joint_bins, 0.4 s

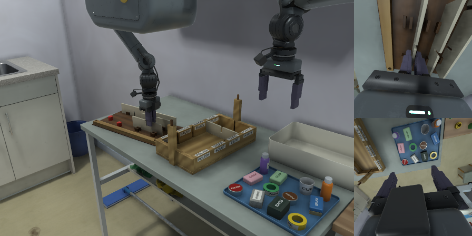R joints 70 72 -90 143 -84 -18 160, 260 -294 337, 0 0 -100, 0 -100 0, 94. L joints 50 58 -115 97 -32 -26 40, 265 348 56, 0 0 -100, 99 17 0, 14. Torso joints 663. Base. Camera -539 -743 666, 61 69 -40, 74 -67 -3

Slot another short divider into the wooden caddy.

128 128 128 128 128 128 128 255 126 126 128 125 130 129 127 37 128 128 128 128
